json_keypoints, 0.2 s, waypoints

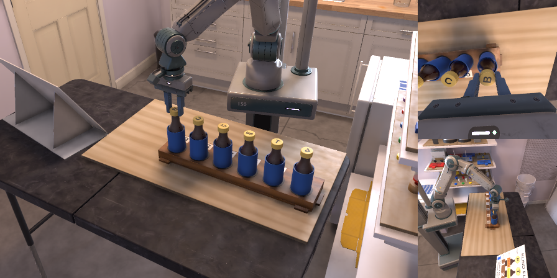R 510 -236 194, 0 -1 -100, -29 -96 1, 32. Base. Camera 1541 107 851, -79 -18 -58, -21 98 -1
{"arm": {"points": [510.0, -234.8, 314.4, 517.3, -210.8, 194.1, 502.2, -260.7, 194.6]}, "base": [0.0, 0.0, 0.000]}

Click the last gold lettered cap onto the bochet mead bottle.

{"arm": {"points": [508.7, -236.3, 303.3, 512.2, -227.0, 183.3, 506.3, -246.1, 183.3]}}
